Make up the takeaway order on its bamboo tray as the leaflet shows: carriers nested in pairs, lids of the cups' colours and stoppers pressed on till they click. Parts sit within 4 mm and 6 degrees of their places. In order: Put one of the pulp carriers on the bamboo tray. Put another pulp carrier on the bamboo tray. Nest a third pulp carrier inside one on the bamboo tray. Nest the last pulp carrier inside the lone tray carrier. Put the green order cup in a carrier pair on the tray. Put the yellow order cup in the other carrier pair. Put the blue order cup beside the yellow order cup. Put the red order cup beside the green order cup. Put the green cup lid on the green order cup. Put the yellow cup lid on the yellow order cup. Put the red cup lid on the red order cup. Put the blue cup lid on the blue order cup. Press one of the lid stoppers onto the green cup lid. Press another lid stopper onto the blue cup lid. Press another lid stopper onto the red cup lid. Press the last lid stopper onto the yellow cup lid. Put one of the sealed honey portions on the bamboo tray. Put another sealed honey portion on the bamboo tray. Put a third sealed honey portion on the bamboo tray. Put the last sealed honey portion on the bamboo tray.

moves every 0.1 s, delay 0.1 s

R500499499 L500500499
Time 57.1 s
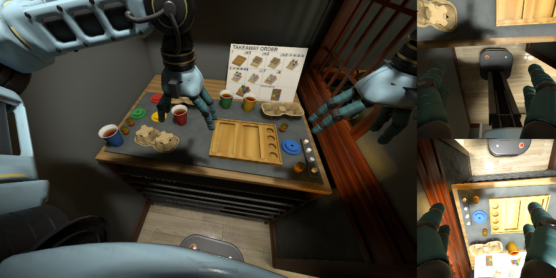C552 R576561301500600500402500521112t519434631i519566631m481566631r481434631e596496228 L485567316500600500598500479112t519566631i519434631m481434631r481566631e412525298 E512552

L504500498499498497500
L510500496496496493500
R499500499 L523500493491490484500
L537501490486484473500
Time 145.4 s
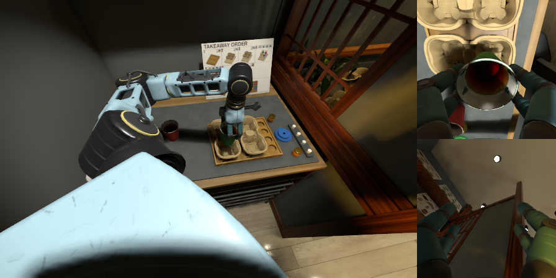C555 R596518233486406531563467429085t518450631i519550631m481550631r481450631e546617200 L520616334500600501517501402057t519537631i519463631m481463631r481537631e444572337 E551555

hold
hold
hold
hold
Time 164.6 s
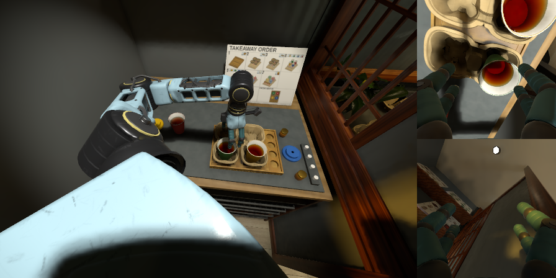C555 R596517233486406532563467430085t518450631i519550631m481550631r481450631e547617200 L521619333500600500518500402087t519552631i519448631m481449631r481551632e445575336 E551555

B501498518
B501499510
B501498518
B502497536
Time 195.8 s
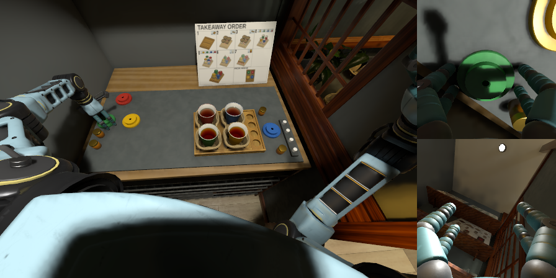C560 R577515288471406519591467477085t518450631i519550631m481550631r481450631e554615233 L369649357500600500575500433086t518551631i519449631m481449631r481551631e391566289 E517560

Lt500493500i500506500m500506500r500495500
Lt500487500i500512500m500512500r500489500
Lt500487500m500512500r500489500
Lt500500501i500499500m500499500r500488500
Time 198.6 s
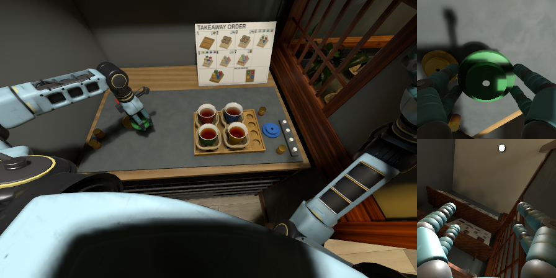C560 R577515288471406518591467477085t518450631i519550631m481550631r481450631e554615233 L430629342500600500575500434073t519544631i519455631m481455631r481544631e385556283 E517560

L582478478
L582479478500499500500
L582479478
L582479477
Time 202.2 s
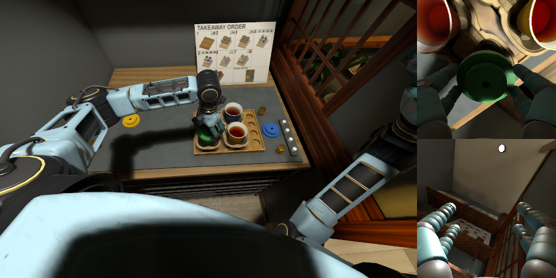C560 R576515288471406518591467476085t518450631i519550631m481550631r481450631e554615234 L498625327500600501576500435073t519544631i519455631m481455631r481544631e424575311 E517560

L499504500
L499501499
L499500499
L499500499t500491500i500514500m500514500r500487500
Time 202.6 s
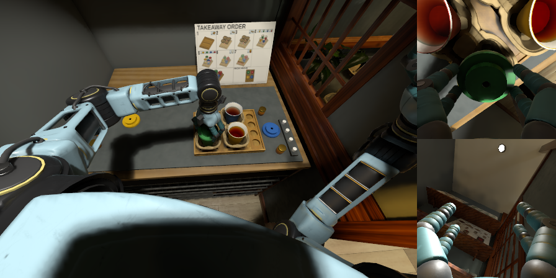C560 R577515288471406519591467477085t518450631i519550631m481550631r481450631e554615233 L498625327500600500576500435072t519544631i519455631m481455631r481544631e424575310 E517560

Lt500497500i500505500m500505500r500496500
Lt500501500i500499500m500499500r500501500
Lt500503500i500497500m500497500r500503500
L500501499t500505500i500495500m500495500r500505500
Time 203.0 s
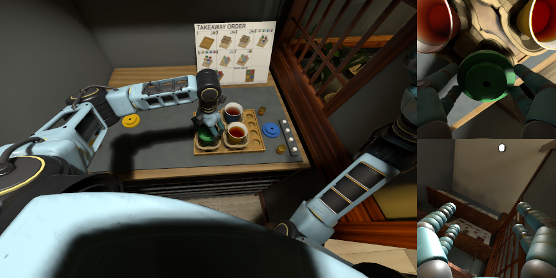C560 R576515288471406519591467477085t518450631i519550631m481550631r481450631e554615233 L498625327500600500576500435076t519546631i519453631m481453631r481546631e424575310 E517560

Lr500504500
Li500498500m500498500
hold
L499498499
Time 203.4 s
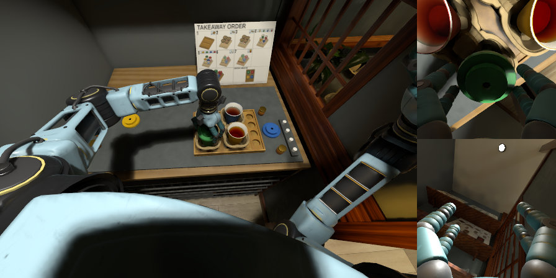C560 R576515288471406519591467477085t518450631i519550631m481550631r481450631e554615233 L498625327500600500576500435083t519550631i519450631m481450631r481549631e424575310 E517560

L499491499
L496483500500501500500
L484472504500503500500
L469466509500507500500t500501500i500499500m500499500r500502500e475480498
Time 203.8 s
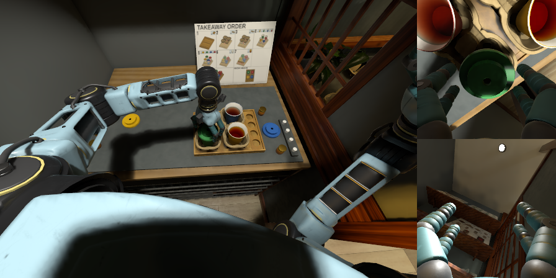C560 R576515288471406519591467477085t518450631i519550631m481550631r481450631e553615233 L497621327500600500575500434083t519550631i519450631m481450631r481550631e422573310 E517560

L450471516500511500500e459477490
L434483521500515500500r500501500
L425497524500517500500
L420508524500518501500
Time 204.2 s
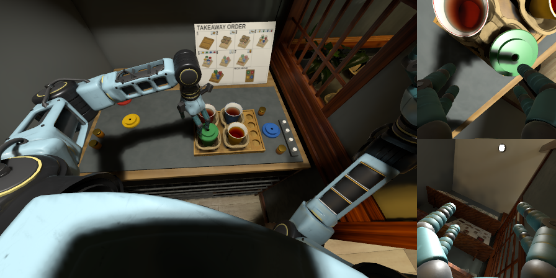C560 R576516287471406519591467477085t518450631i519550631m481550631r481450631e553615232 L479615333501600500565500424085t519550631i519449631m481449631r481551631e408567305 E517560

L420515524500519501500
L420518525500519501500
L420519525500519501500
L420519524500518501500
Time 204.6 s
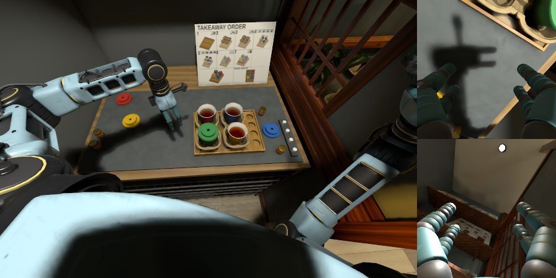C560 R576516288471406519591467477085t518450631i519550631m481550631r481450631e554615232 L454620341501600499548499412085t519550631i519449631m481449631r481551631e393562294 E517560

L420520524500518501500
L420520524500519501500
L420520524501519501500
L421520524501519501500
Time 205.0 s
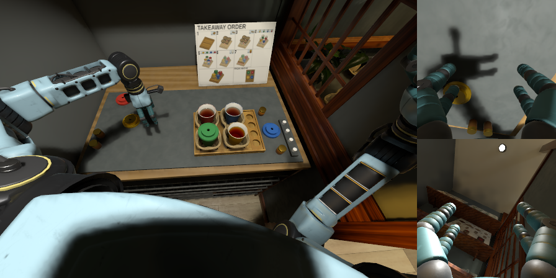C560 R576515288471406519591467477085t518450631i519550631m481550631r481450631e554615233 L428627349500600499529499404085t519550631i519449631m481449631r481551631e387559286 E517560

L424519523501518501500
L430517521501516501500
L445514516501513501500
L461510511501509501500
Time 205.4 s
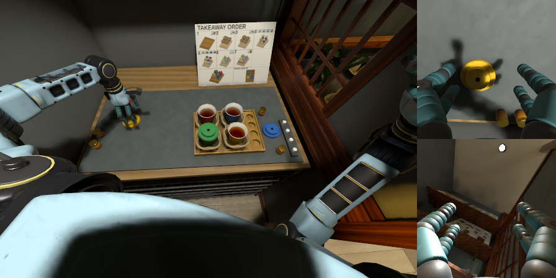C560 R577515288471406519591467477085t518450631i519550631m481550631r481450631e554615232 L405633356500600499511499401085t519550631i519449631m481449631r481551631e386559285 E517560

L478505506
L490502503500503501500
hold
hold
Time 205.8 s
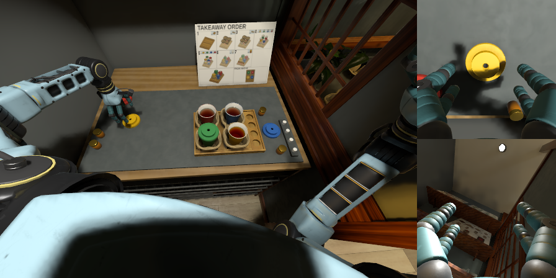C560 R577516288471406519591467477085t518450631i519550631m481550631r481450631e554615232 L400634358500600499506499400085t519550631i519449631m481449631r481551631e387560285 E517560

L501499499
hold
hold
hold
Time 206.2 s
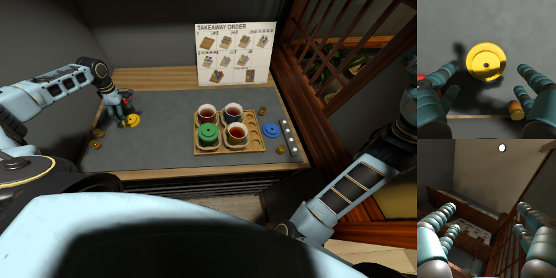C560 R577515288471406519591467477085t518450631i519550631m481550631r481450631e554615232 L400634358499600499506499400085t519550631i519449631m481449631r481551631e387560285 E517560

L501498498
L502498498
hold
hold
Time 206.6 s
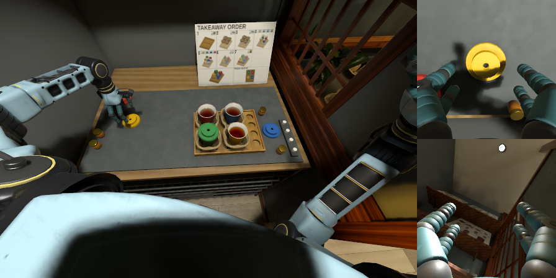C560 R577516288471406519591467477085t518450631i519550631m481550631r481450631e554615232 L400634358499600499506499400085t519550631i519449631m481449631r481551631e387559285 E517560

hold
L501505499501500499500
L501512499
L501524499
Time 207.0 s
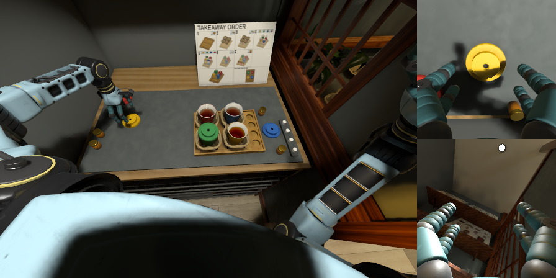C560 R577516288471406519591467477085t518450631i519550631m481550631r481450631e554615233 L400635358500600500506500400085t519550631i519449631m481449631r481551631e387560285 E517560

L501533499e507510508
L501535499
L500530499
L500521499
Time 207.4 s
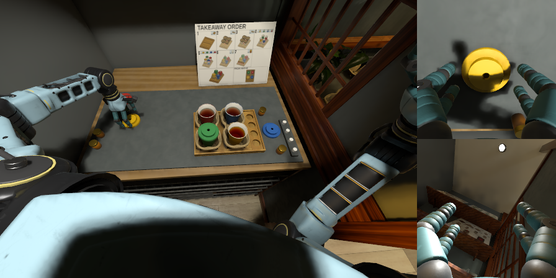C560 R577515288471406519591467477085t518450631i519550631m481550631r481450631e554615232 L400646358501600500506500400085t519550631i519449631m481449631r481551631e389563287 E517560

L500514499
hold
hold
hold
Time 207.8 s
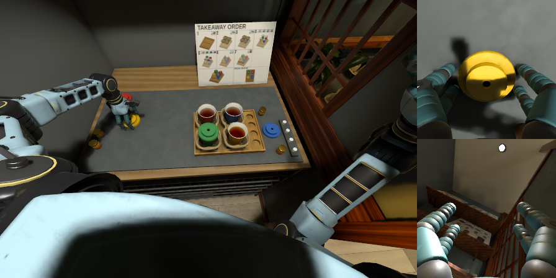C560 R577515288471406519591467477085t518450631i519550631m481550631r481450631e554615233 L400649358500600500506500400085t519550631i519449631m481449631r481551631e390564288 E517560

L501500498t500493500i500506500m500506500r500494500
Lt500487500i500512500m500512500r500488500
Lt500487500r500488500
Lt500497500i500512500m500501500r500488500
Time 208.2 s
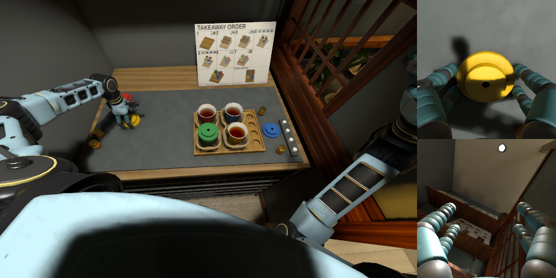C560 R577515288471406519591467477085t518450631i519550631m481550631r481450631e554615233 L400649358500600500506500400073t519543631i519454631m481453631r481545631e390564288 E517560

Lt500497500i500503500m500504500r500497500
Lt500494500i500509500m500511500r500492500
Lt500490500i500514500m500517500r500487500
Lt500489500i500515500m500517500r500486500
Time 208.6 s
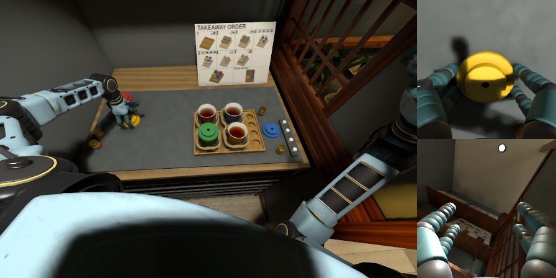C560 R576515288471406519591467477085t518450631i519550631m481550631r481450631e554615233 L400649358500600500506500400072t519543631i519455631m481453631r481545631e390564288 E517560

hold
hold
L502492499
L506483498
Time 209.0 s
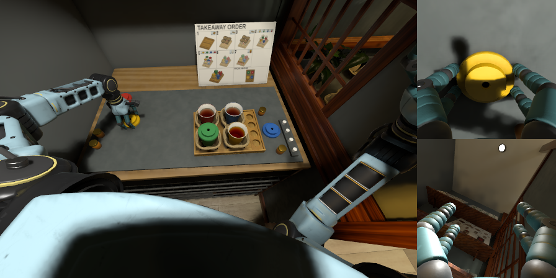C560 R576515288471406519591467477085t518450631i519550631m481550631r481450631e554615233 L400649358500600500506500400071t519543631i519455631m481453631r481544631e390564288 E517560

L520469495
L536460490
L555458485
L568462482
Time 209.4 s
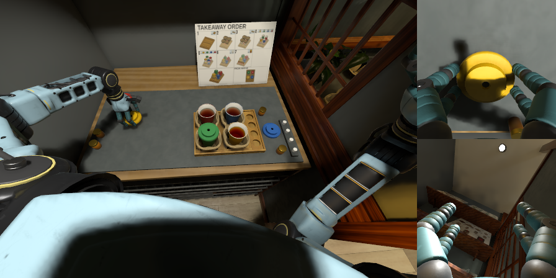C560 R577515288471406518591467477085t518450631i519550631m481550631r481450631e554615233 L409639356500600501506501400071t519542631i519455631m481453631r481544631e387560286 E517560

L577469480
L582473480
L584476479e516507520
L584477478
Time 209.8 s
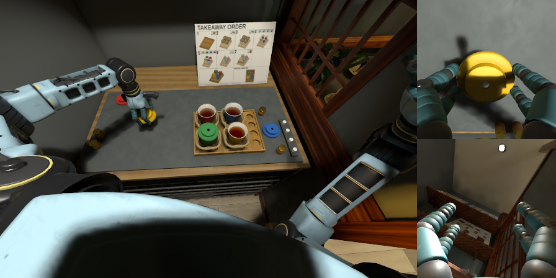C560 R577515288471406519591467477085t518450631i519550631m481550631r481450631e554615233 L434630350500600500506500400071t519542631i519455631m481453631r481544631e390561289 E517560

L584477478
L584477478
L584477478
L584477478
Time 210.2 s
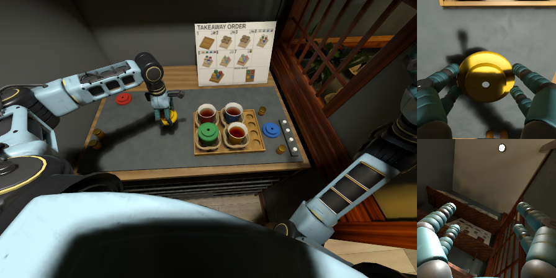C560 R576515288471406519591467477085t518450631i519550631m481550631r481450631e554615233 L460623344500600500506500400071t519542631i519455631m481453631r481544631e399565299 E517560

L584477478500499500500
L583478478e557507532
L583478478
L583478477
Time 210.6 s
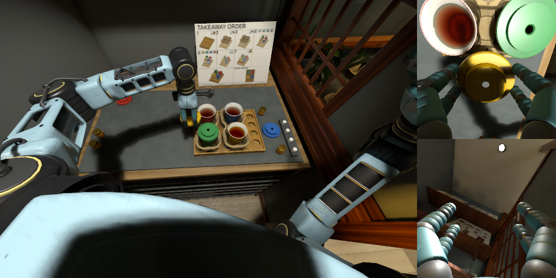C560 R576515288471406519591467477085t518450631i519550631m481550631r481450631e553615232 L487616338499600500507500400071t519542631i519455631m481453631r481544631e416568309 E517560

L584480477
L583484477
L578494479
L569505481
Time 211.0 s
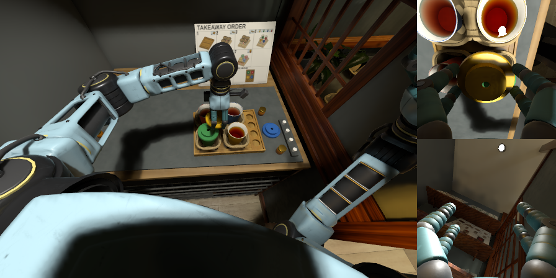C560 R576515288471406519591467477085t518450631i519550631m481550631r481450631e553615232 L513611331499600500507500400071t519542631i519455631m481453631r481544631e440569315 E517560

L550515486e544504497
L530520491e525506496
L513516496e511503498
hold
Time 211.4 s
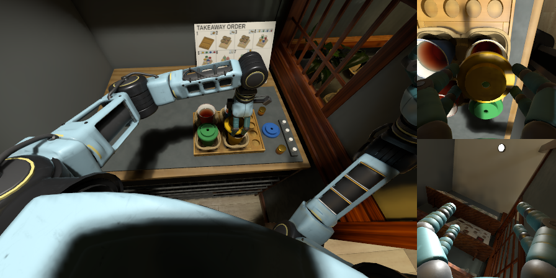C560 R576515287471406519591467477085t518450631i519550631m481550631r481450631e553615232 L526616328499600500507500400071t519542631i519455631m481453631r481544631e451570314 E517560

hold
hold
hold
hold
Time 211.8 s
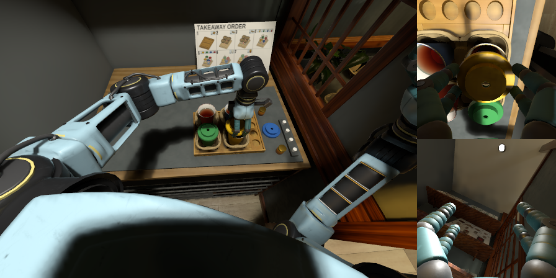C560 R576515287471406519591467477085t518450631i519550631m481550631r481450631e553615232 L526617328500600500507500400071t519542631i519455631m481453631r481544631e452570314 E517560

L499500499
L498500499
L497501499
hold
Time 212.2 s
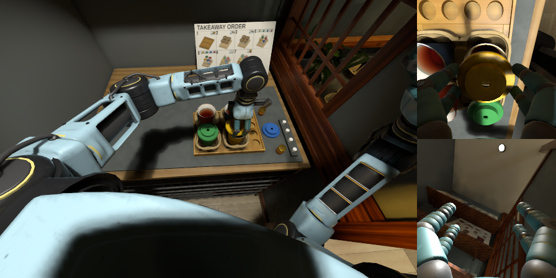C560 R576515287471406519591467477085t518450631i519550631m481550631r481450631e553615232 L526617328500600500507500400071t519542631i519455631m481453631r481544631e451570314 E517560

hold
hold
hold
L504506500t499489500i501516500m501518500r501485500
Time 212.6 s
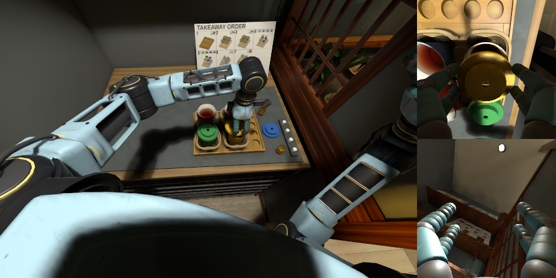C560 R576515287471406519591467477085t518450631i519550631m481550631r481450631e553615232 L526617328500600500507500400071t519542631i519455631m481453631r481544631e451570314 E517560

L508512500t499488499i501518499m501520499r501483499
L508517500i501518499m501520499r501483499
L506517500500500499500i501518499m501520499r501483499
L503515499i501518499m501519499r501483499
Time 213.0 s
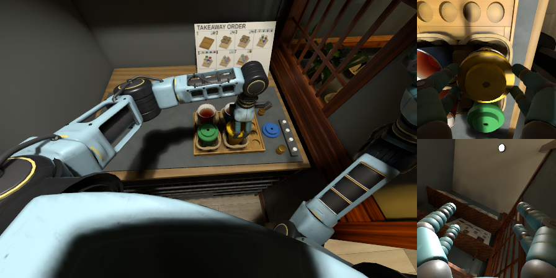C560 R576515287471406519591467477085t518450631i519550631m481550631r481450631e553615232 L528622329500600500507500400070t519542631i519456631m481454631r481544631e453572313 E517560

L501512499i501518499m501519499r501483499
L500510499i501518499m501519499r501483499
L499509499i501518499m501520499r501483499
L499509499
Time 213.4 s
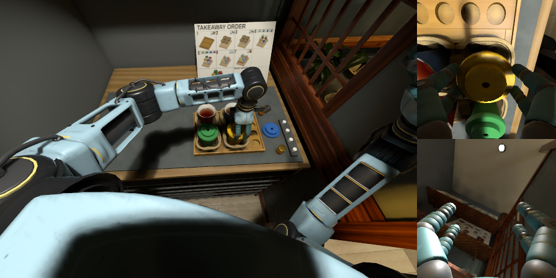C560 R576515287471406518591467477085t518450631i519550631m481550631r481450631e553615233 L529625329501600500507500400070t519542631i519456631m481454631r481544631e454573313 E517560

L499509500i501518499m501519499r501483499
Li501518499m501519499r501483499
Li501518499m501520499r501483499
L499507500i501517499m501519499r501483499
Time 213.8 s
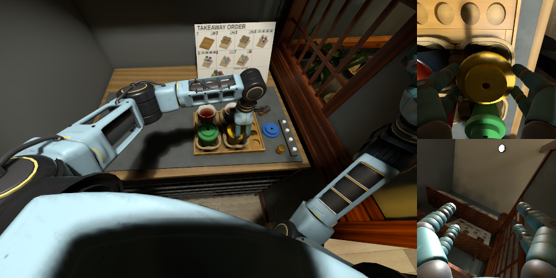C560 R576515288471406518591467476085t518450631i519550631m481550631r481450631e553615233 L529626329501600500507500400070t519543630i519456631m481454631r481544631e454573314 E517560

Li501517499m501519499r501483499
hold
hold
L499503500
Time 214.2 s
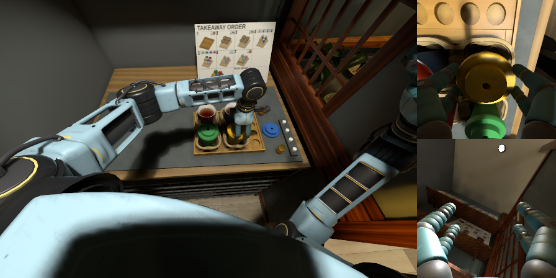C560 R576515288471406518591467477085t518450631i519550631m481550631r481450631e553615233 L529626329501600500507500400070t519543630i519456631m481454631r481544631e454573314 E517560

L499500500
L499499500
Lt500491500i500513500m500514500r500486500
Lt500497500i500504500m500505500r500495500
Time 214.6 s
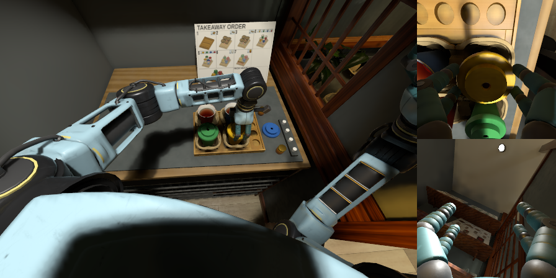C560 R576515288471406519591467477085t518450631i519550631m481550631r481450631e553615233 L529625329501600499507499400070t519543630i519456631m481454631r481544631e454573313 E517560

Lt500501500i500499500m500499500r500501500
L499500499t500503500i500497500m500497500r500503500
Lt500505500i500495500m500495500r500505500
Lt500507500i500494500m500495500r500505500
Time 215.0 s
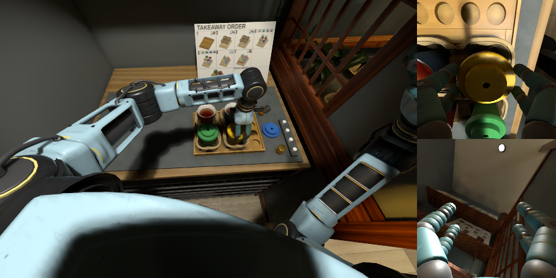C560 R576515288471406519591467477085t518450631i519550631m481550631r481450631e553615233 L529625329500600500507500400075t519545630i519454631m481452631r481547631e453573313 E517560

Lt500505500i500497500m500498500
Lt500502500m500501500r500501500
L499498499
L499494499
